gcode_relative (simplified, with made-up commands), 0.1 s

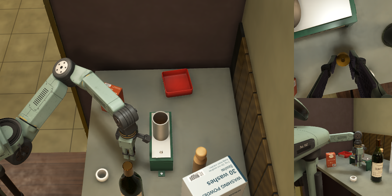R 610 -253 84, 0 0 -100, -74 -67 0, 31. Base. Camera 300 -946 1442, 30 52 -80, 84 -55 -4

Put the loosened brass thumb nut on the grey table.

G91 G1 X-1.6 Y2.1 Z-13.3 A-0.3 B0.1 C-3.2 S1.4
